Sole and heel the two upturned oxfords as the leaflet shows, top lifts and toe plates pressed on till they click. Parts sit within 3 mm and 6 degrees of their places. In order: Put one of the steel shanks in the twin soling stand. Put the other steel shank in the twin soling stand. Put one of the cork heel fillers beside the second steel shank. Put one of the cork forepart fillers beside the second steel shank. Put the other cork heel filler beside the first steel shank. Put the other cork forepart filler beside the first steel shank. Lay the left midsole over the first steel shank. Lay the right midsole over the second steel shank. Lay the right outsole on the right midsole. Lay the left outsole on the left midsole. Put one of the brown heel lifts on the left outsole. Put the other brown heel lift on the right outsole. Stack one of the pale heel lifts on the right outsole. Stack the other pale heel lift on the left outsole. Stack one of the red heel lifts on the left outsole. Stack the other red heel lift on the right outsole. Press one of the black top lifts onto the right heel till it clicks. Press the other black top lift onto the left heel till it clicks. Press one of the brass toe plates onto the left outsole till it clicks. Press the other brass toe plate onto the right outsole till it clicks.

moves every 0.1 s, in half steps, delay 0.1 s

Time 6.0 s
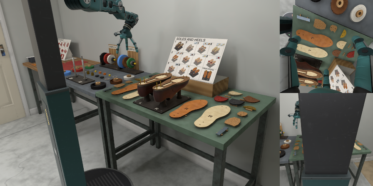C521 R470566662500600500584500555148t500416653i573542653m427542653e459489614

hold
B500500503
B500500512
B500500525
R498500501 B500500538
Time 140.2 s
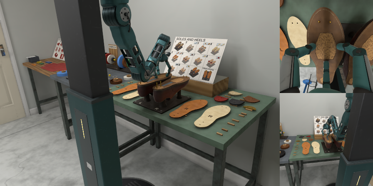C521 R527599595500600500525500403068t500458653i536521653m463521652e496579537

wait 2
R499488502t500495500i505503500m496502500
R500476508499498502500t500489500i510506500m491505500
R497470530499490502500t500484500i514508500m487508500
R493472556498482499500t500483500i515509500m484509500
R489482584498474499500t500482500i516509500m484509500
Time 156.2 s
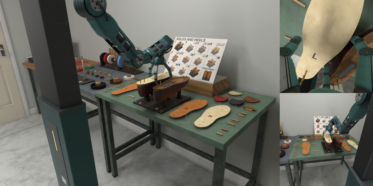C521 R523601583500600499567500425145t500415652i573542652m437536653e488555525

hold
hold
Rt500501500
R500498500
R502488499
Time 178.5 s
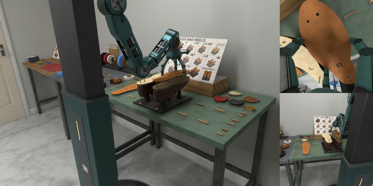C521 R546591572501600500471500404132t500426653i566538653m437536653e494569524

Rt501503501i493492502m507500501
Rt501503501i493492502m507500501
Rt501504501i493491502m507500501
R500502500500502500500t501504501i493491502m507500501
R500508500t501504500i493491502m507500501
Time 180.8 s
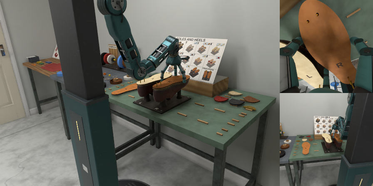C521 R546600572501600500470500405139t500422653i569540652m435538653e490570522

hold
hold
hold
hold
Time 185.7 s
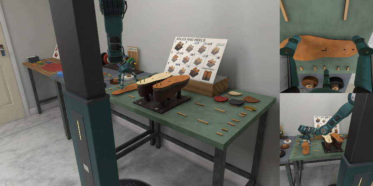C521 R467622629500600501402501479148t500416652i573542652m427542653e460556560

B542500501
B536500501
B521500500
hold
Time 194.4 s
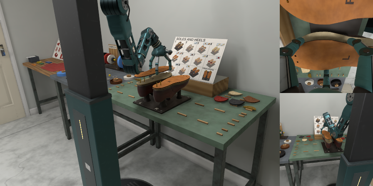C521 R527590591500600499403499476132t500425653i562536653m434538653e485568538

R506506495t499504501i493500501m509492502
Rt499504501i493500501m509492502
Rt499504501i493500501m509492502
Rt499504501i493500501m509492502
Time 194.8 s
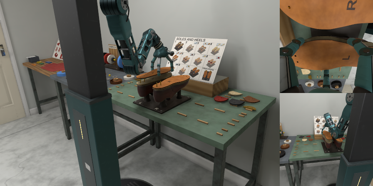C521 R528591591500600499403500476132t500425653i562536653m434538653e485569537

R500500500499500502500t499504501i493500501m509492502
R499504502t499504501i493500501m509492502
R499508502t499504501i493500501m509492502
R500512500500498500500t499504501i493500501m509492502
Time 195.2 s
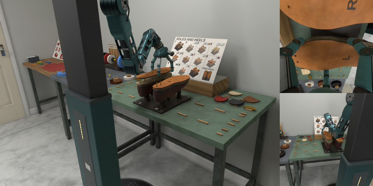C521 R528592591499600499403499476132t500425653i562536653m434538653e485569537

R501516498t499504501i493500501m509492502
R501524498t499504501i493500501m509492502
R500530500t499504501i493500501m509492502
R500526500t499504501i493500501m509492502
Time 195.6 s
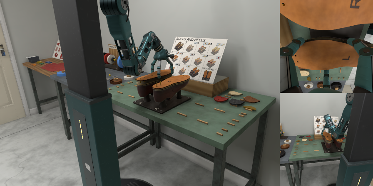C521 R528597591499600499403499475132t500425653i562536653m434538653e484569535

R500518500t499504500i493500501m509492502
R500508500t499504500i493500501m509492502
Rt499504500i493500501m509492502
Rt499504501i493500501m509492502
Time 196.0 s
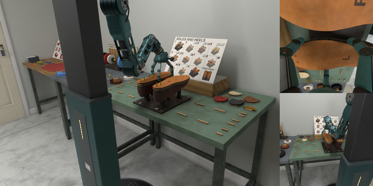C521 R528599591500600499403499475132t500425653i562536653m434538653e484570534

Rt499504501i493500501m509492502
R500500500t500502501i496500501m505495502
Rt500501500i499500500m501499500
Rt500499500i501500500m499500500
Rt500498500i501501500m499501500
Rt500498500i502501500m499501500
Rt500497500i503502500m498501500
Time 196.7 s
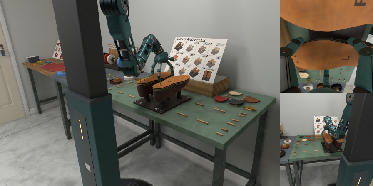C521 R528599591499600499403499475137t500423653i564537653m432539652e484570534

Rt500493500i508505500m495503500
Rt500493500i508505500
hold
Rt500499500
hold
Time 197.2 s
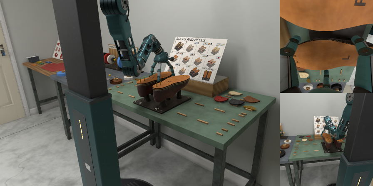C521 R528599591499600499403499475148t500416652i573542653m427542652e484570534

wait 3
R499488502t500505500i496498500m505497500
R496478507t500511500i491495500m509495500
R487470528500496500500t500512500i490494500m511494500
R476472551500492500500t500510500i491495500m510494500
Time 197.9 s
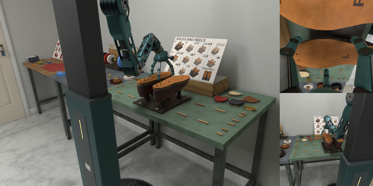C521 R527596592499600499403499475137t500423653i567538653m434538652e484569537

R461482574500490500500t500506500i491495500m510494500
R448494587500490500500t500505500i491495500m511494500
R441498589502488501500t500505500i491495500m510494500
R438502586502488501500t500506500i491495500m509495500
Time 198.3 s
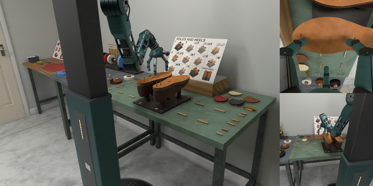C521 R518593608500600499405499468113t500433653i556532653m446531652e483564548

R434512578502488501500t500507500i492495500m504497500
R433526574502490499500t500508500i497498500m504498500
R434546565502490499500t500509500i497498500m502499500
R436560558502490501500t500501500i494497500m507496500
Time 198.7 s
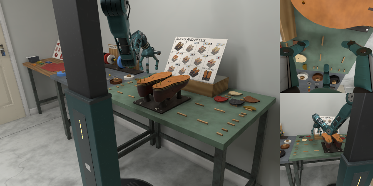C521 R505597624500600499408500460096t500441653i548528653m453527652e477560557

R440570551502492501500t500514499i476486496m524486496
R445576544502494501500t500501500i500500499m499500500
R451574535502494501500t500502500i501501500m498501501
R458566529502494501500t500496500i512507501m487507501
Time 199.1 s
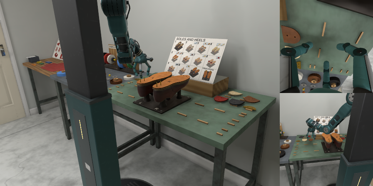C521 R492612635500600499411500455074t500449653i537521652m464521652e473556562

R471548520
R484530512502498501500
R493514504m498501500
R498504501
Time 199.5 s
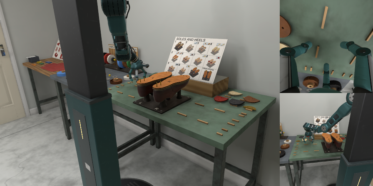C521 R487622639500600500412500453089t500447653i546526652m454526652e471554565

hold
hold
B504500500
B515500500
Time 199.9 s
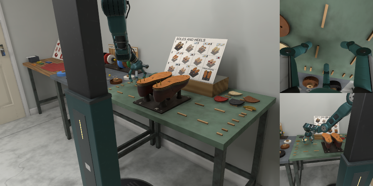C521 R487622639500600500412500453090t500447653i546526652m454527652e471554565

B530500500
B544500500
B554500500
B558500500
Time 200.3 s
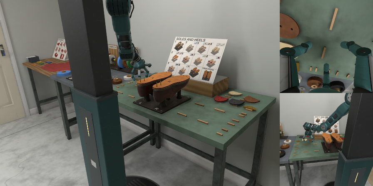C521 R496621648500600501412501453090t500447653i546526652m454527652e483554577

B556500500
B549500500
B537500500
B522500500
